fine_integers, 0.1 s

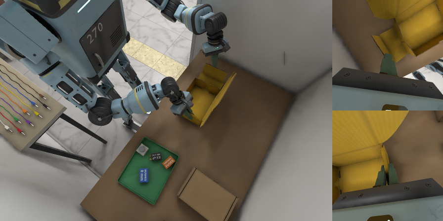R 545 -85 59, 58 -6 -82, -10 -100 1, 8. L 541 200 132, 26 -17 -95, -76 -64 -9, 0. Base. Camera 608 -405 876, -21 33 -92, 89 46 -4
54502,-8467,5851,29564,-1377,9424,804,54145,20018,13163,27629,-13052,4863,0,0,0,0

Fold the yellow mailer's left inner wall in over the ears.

54493,-8557,5159,29562,-1442,9377,528,54268,21606,11897,27749,-10887,5361,0,-6,-6,-2
